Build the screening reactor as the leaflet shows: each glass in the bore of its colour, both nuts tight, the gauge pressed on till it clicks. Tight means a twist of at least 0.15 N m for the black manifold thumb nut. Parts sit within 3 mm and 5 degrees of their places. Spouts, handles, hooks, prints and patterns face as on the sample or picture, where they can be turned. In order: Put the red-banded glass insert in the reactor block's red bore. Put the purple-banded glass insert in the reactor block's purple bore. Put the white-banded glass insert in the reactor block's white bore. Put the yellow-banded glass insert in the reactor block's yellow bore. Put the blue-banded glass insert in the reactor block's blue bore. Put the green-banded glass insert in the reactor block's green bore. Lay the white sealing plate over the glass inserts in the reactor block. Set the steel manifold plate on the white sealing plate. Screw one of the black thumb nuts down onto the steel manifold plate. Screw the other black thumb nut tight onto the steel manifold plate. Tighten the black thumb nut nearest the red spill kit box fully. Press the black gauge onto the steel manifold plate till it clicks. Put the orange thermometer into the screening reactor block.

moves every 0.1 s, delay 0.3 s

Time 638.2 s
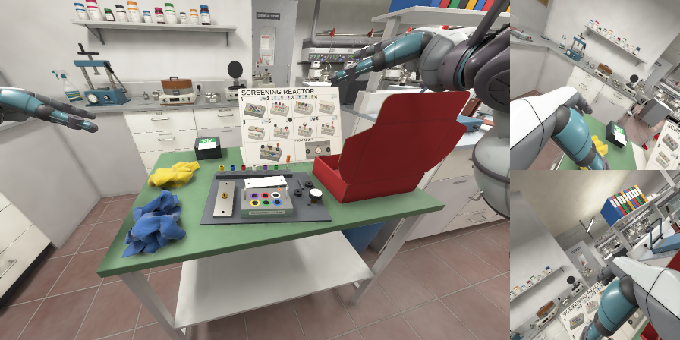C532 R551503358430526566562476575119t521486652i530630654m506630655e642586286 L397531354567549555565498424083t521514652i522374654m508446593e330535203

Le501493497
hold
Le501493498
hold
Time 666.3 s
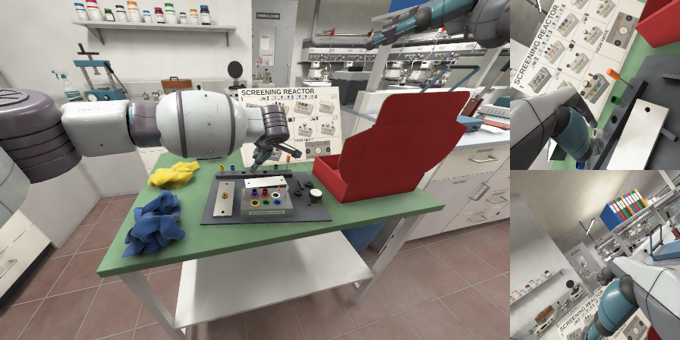C532 R565489361430526566562476575119t521486652i530630654m506630655e647578284 L499587393460590515477506403012t521465653i523419654m509446592e410524311

Lt500496500i500503500
Li500504500
Lt500497500i500504500
Lt500497500i500504500
Li500504500
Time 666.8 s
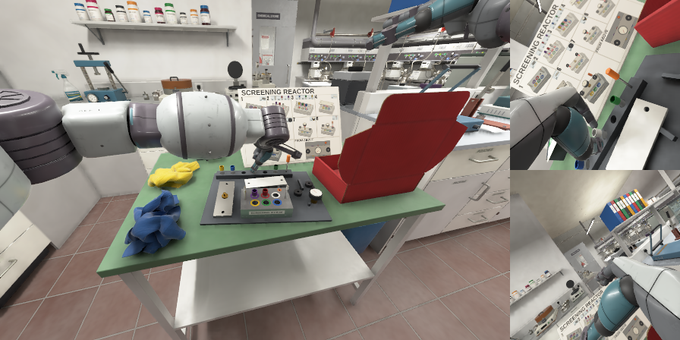C532 R565489361430526566562476575119t521486652i530630654m506630655e647578284 L499587393460590515477506403008t521462653i523421655m509446592e410524311

Lt500497500i500504500
Li500503499
Lt501493498i501507498m500500497
Lt502490497i502510497m500501496
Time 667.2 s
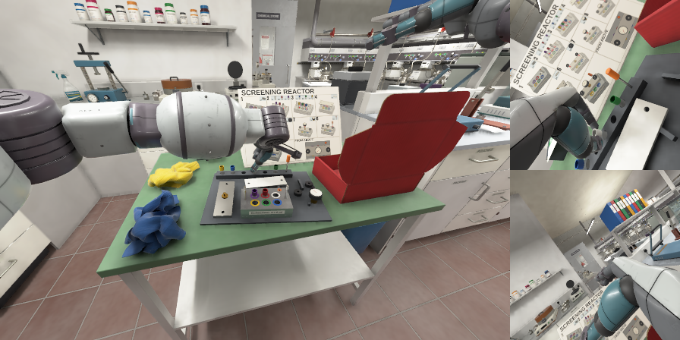C532 R565489361430526566562476575119t521486652i530630654m506630655e647578284 L499587393460590515477506403004t521460653i524425655m509446592e410524311

Lt501490497m500500496
Lt501489497i502511497m500500496
Lm500500496
Lm500500496
